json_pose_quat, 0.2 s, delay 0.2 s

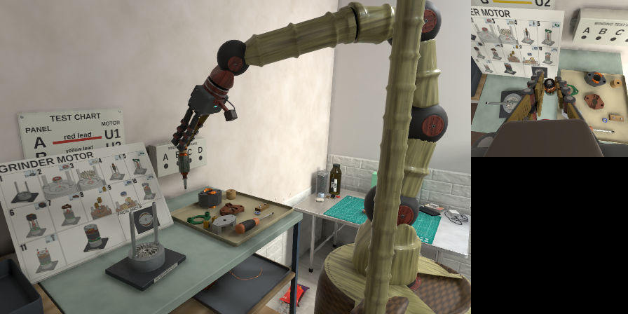R 478 353 298, 59 18 -79, 29 -96 0, 22. Camera -244 781 440, 74 -64 -22, -65 -76 0
{"arm": {"position": [0.478, 0.353, 0.298], "rotation": [0.048, -0.934, -0.141, -0.324], "gripper": 0.022}}

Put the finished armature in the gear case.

{"arm": {"position": [0.428, 0.456, 0.327], "rotation": [0.069, -0.924, -0.188, -0.326], "gripper": 0.010}}
